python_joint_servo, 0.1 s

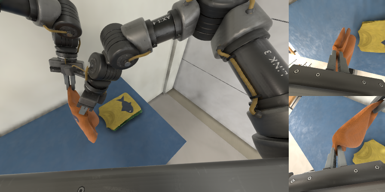R joints 112 -8 -102 104 -31 11 -55, 341 220 1089, -19 59 -78, 98 2 -22, 7. L joints 128 16 -144 97 -74 49 -20, 465 313 1087, -41 23 -88, 17 -93 -32, 7. Torso joints 758. Base. Head -3 53. Camera 125 -3 1446, 61 -3 -80, -5 -100 0
right.servo_j([1.955, -0.138, -1.786, 1.813, -0.533, 0.185, -0.956])
right.gripper.move(0.007)
left.servo_j([2.238, 0.282, -2.521, 1.685, -1.300, 0.859, -0.353])
left.gripper.move(0.007)
torso.move(0.758)
base.move(0.000, 0.000, 0.000)
head.move(-0.051, 0.919)

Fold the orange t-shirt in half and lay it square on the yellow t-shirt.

right.servo_j([1.921, -0.128, -1.797, 1.833, -0.529, 0.130, -0.923])
left.servo_j([2.206, 0.268, -2.524, 1.664, -1.300, 0.854, -0.335])
left.gripper.move(0.006)
